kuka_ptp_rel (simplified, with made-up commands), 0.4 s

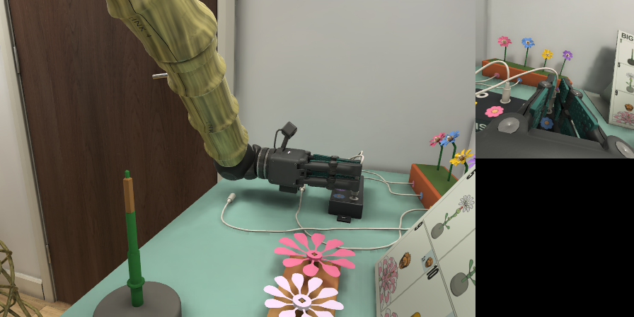R joints 100 -1 44 88 19 92 135, 917 84 75, 96 -26 -1, -26 -96 0, 10. Torso joints 595. Camera 756 -526 284, -8 95 -29, 100 9 2

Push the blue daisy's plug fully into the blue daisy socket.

PTP_REL {A1 -1.51, A2 -0.36, A3 -0.53, A4 -1.28, A5 -0.69, A6 -0.18, A7 0.51}
GRIP(0.0)
